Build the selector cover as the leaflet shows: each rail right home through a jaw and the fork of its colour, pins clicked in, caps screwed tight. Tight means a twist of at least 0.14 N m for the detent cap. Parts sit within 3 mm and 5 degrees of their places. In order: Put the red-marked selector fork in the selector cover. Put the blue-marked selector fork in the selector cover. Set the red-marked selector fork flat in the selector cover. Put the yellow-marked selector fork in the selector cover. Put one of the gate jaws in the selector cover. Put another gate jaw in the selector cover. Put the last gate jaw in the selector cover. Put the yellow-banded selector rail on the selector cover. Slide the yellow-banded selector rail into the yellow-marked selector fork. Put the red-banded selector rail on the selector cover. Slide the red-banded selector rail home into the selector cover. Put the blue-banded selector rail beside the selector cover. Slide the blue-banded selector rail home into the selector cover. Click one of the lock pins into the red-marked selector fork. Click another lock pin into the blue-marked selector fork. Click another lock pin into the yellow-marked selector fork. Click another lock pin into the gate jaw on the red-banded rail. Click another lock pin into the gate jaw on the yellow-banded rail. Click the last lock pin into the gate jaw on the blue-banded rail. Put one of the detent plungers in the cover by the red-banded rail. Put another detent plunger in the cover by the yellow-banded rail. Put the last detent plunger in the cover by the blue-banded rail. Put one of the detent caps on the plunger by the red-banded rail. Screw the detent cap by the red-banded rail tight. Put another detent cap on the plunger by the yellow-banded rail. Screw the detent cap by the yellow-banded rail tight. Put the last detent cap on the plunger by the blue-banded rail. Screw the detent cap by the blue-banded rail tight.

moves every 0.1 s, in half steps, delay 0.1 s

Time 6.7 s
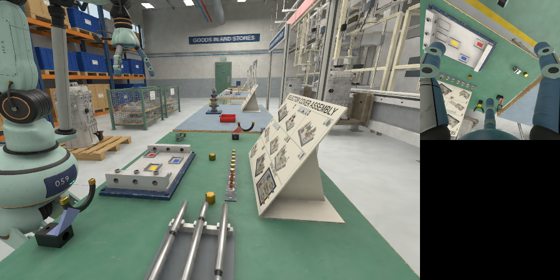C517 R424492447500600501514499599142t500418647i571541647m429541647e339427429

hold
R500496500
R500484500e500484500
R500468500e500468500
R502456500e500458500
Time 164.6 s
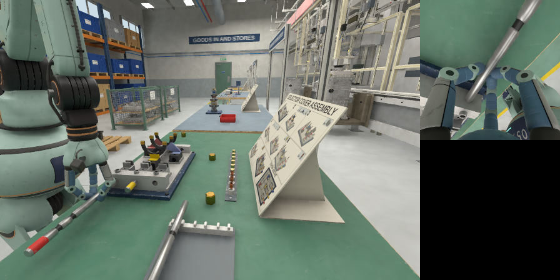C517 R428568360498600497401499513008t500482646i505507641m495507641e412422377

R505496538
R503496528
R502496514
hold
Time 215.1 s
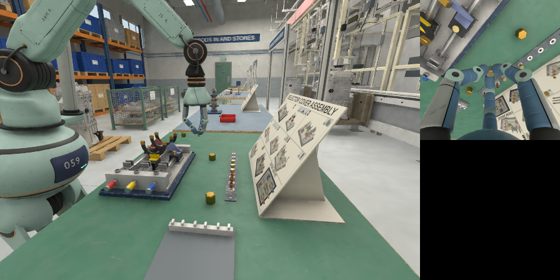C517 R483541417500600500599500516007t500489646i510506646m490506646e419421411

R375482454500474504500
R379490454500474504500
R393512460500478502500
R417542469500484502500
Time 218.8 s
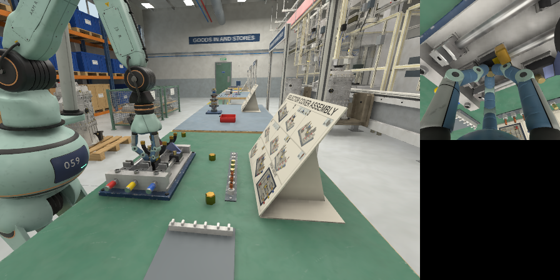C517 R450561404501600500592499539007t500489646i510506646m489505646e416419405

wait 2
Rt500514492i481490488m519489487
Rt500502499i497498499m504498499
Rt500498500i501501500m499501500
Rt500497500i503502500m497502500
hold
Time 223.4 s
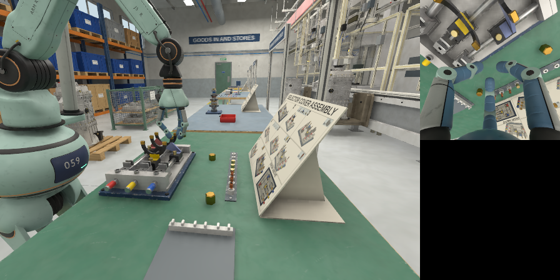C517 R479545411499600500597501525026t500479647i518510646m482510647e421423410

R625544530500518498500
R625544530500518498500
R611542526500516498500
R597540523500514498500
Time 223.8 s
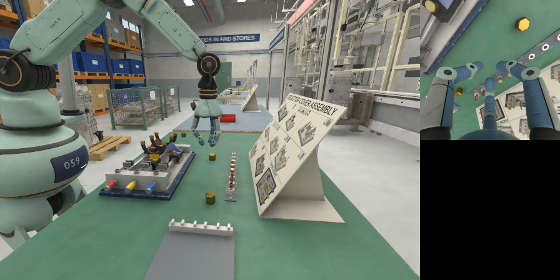C517 R505554418498600500599502512026t500479647i518510646m482510647e438444413

R575536519500510498500
R556536514500508496500
R536534507
R518528503500502498500
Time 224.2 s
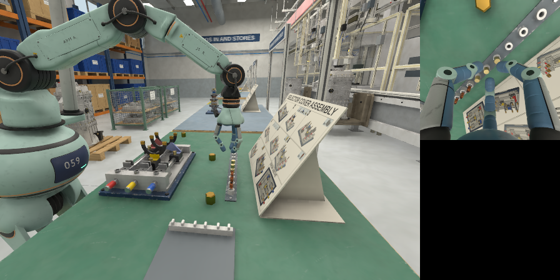C517 R520561422499600500600501505026t500479647i518510646m482510647e445459415

R508516502
hold
R500500500
hold
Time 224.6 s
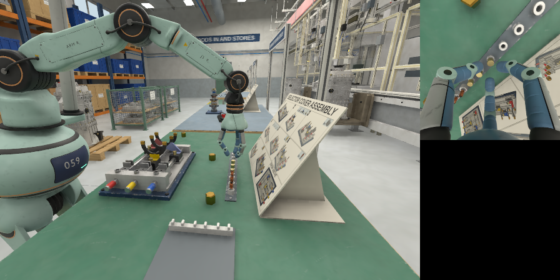C517 R522564422499600500600501504026t500479647i518510646m482510647e446461415

R500504500
R500518500
R500534500500500498500
R500536498
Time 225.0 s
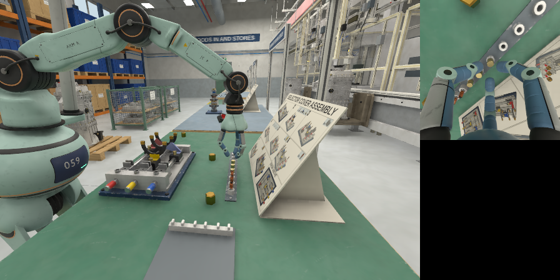C517 R522567422499600500600501504026t500479647i518510646m482510647e447463415

R500528498
R500516500
hold
hold
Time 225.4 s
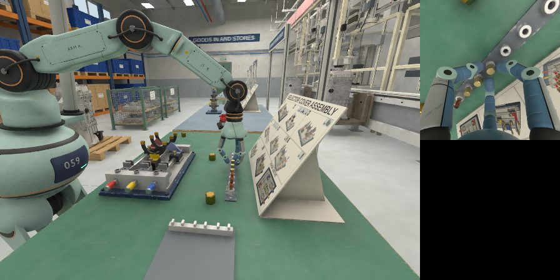C517 R522572422500600500600500504026t500479647i518510646m482510647e448466415

hold
Rt500505500i496498500m505498500
hold
Rt500505500i496498500m505497500
Rt500505500i496498500m505497500
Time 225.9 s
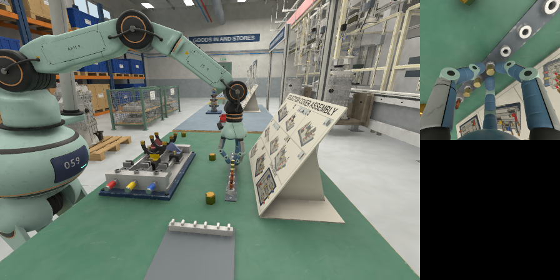C517 R522572422500600500600500504017t500484647i515508647m486508647e448466415

Rt500505500i496498500m505497500
Rt500505500i496498500m505497500
Rt500501499i499499499m501499499
Rt500510495i488493493m512493492
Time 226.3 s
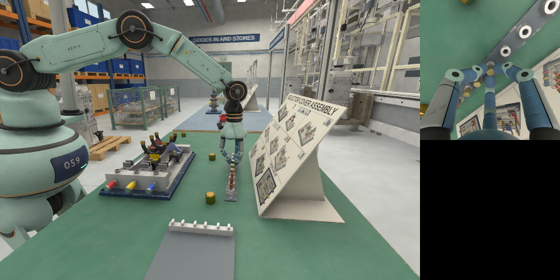C517 R522572422500600500600500504011t500487647i513508647m490506648e447466415

Rt500518489i477486484m523487483
Rt500524485i471483477m529483476
Rm528484477
Rm527484478
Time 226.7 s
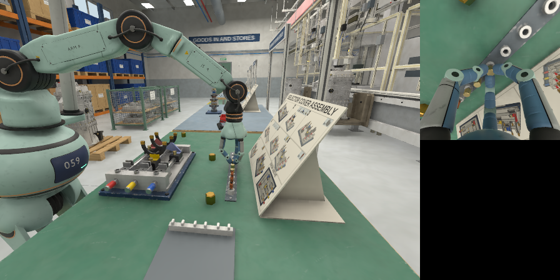C517 R522572422500600500600500504007t500489646i511507646m491505646e448466415

R500494500
R500486500
R498476500
R496464500500502500500
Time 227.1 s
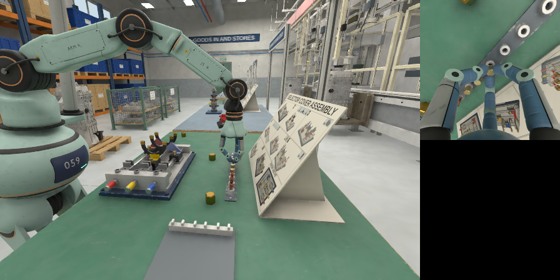C517 R522569422500600500600500504007t500489646i511507646m491505646e447464415

R486446496500504500500
R468432489500508500500
R441430478500514500500
R411440467500520502500i473482478m527485478
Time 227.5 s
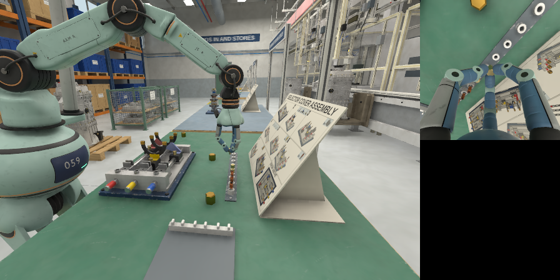C517 R515556419501600500600499498007t500489646i511507646m491505646e441448414

R389456462500524502500
R381466460500526502500
R377472458500528502500
R377474456500528502500
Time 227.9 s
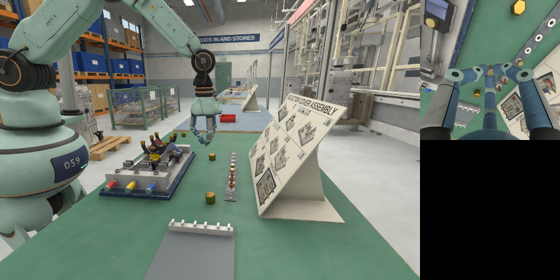C517 R490548411501600500598499479007t500489646i511507646m492505646e426427409

R379474458500528504500
R377472458500528504500
R379474458500526502500
R377474456500528502500
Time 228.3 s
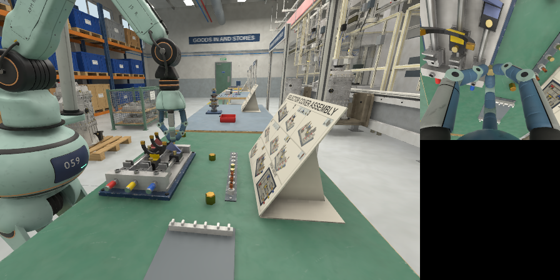C517 R464542401501600500591499460007t500489646i511507646m492505646e408413405

R381480458500528502500
R385490460500526504500
R401514467500522504500
R425544473498516502500
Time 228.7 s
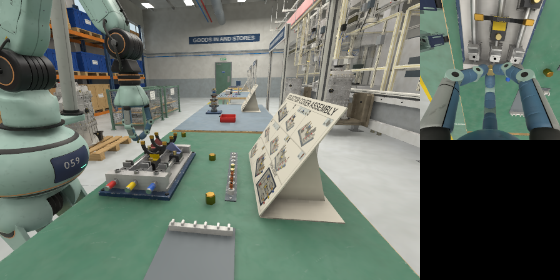C517 R440541393500600500582500443007t500489646i511507646m492505646e394406402

R455560482498510502500
R480560491
R492552498
R496540500
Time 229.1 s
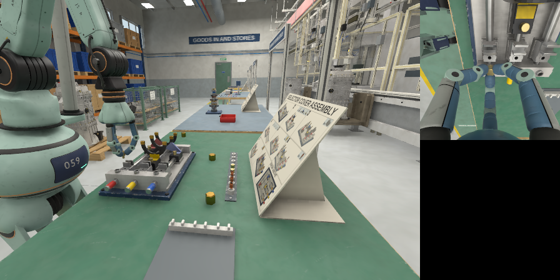C517 R433554390499600499579500439007t500489646i511507646m492505646e403411399

R498522500
hold
R500502500
hold
hold
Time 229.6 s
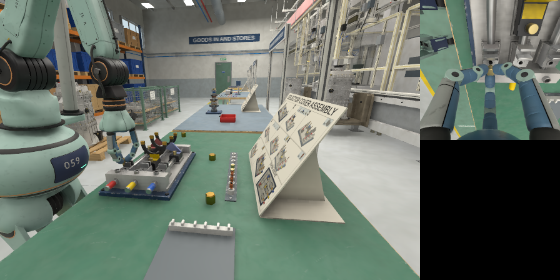C517 R433557390499600499579500439007t500489646i511507646m492505646e406412398

Ri473481478m527486479
hold
R498504500502500498500
R498508498
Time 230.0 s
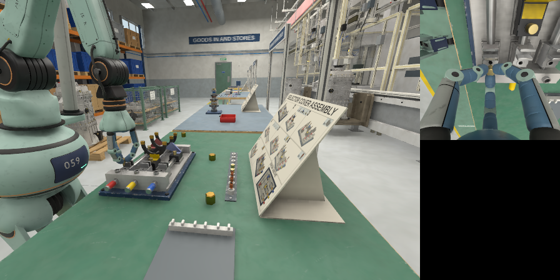C517 R433557390500600500579500439007t500489646i511507646m492505646e406412398

R498510498
R500512500
R500512502
R502510500
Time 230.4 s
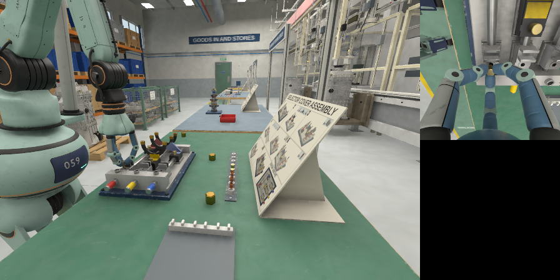C517 R433560390500600500579500439007t500489646i511507646m492505646e408414397

R500510500
R498512500
R498514500
R500514500
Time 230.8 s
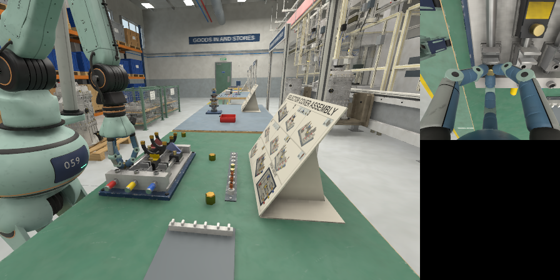C517 R433561390500600500579500439007t500489646i511507646m492505646e410415396

R500516500500500500500
R498518500
R498516500
Ri472484478m527484478
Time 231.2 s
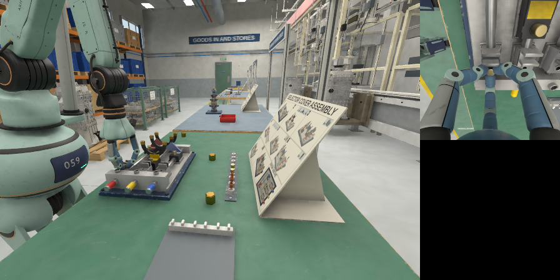C517 R433562390501600500579499439007t500489646i512507646m492505645e411416396

hold
hold
R500500500500500500500
hold
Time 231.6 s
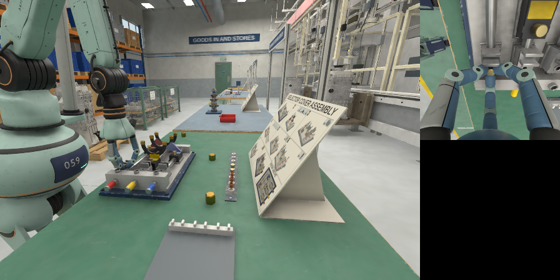C517 R433562390501600499579499439007t500489646i511507646m492505646e411416397

R500502498
hold
R500500500
hold
hold
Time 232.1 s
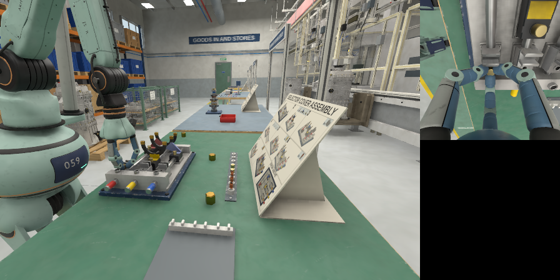C517 R433562390501600500579499439007t500488646i511507646m492505646e411416397

hold
Rt500516491i479487486m520488485
Rt500505498i494496497m506496497
Rt500499500i501501500m499501500
Rt500497500i503502500m497502500
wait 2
R500500500
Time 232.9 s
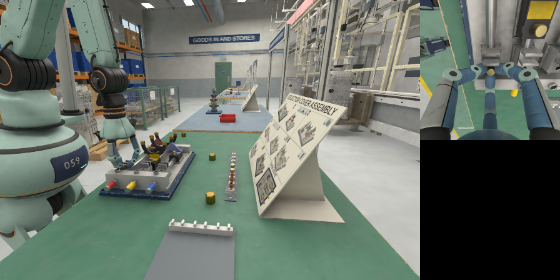C517 R433562390501600500579499439012t500485646i514510646m491506645e411416397

R500492502502500502500
R502484502i501499500m497502501
R502476502
R502472502t500499499m499500500
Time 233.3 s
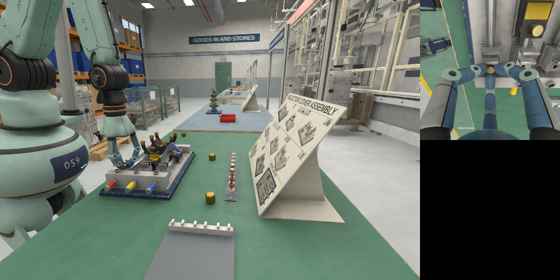C517 R433559390500600500579500439015t500485646i515509646m488507646e408414397

R500482502t500499500i499499500m498501500
hold
Rt500499501m498501501
Ri500500501
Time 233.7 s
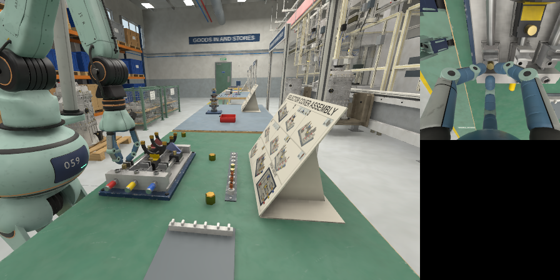C517 R433556391500600500579500439016t500484646i514508646m486508646e406412398

Rt500504500i497498500m503498500
Rt500505500i496498500m504497500
Rt500505500i496497500m504497500
Rt500505500i496497500m504498500
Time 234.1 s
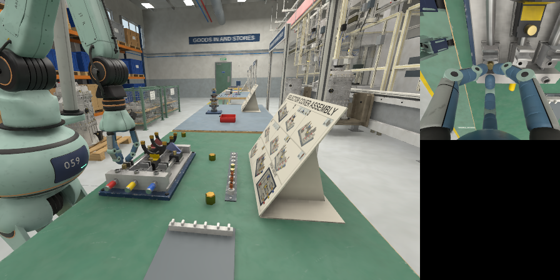C517 R433557391500600500579500439009t500488646i511506647m489506647e406412398

Rt500505500i496497500m504498500
Rt500505500i495498500m505497500
Rt500504500i495498500m505497500
Rt500503499i496498498m504497498
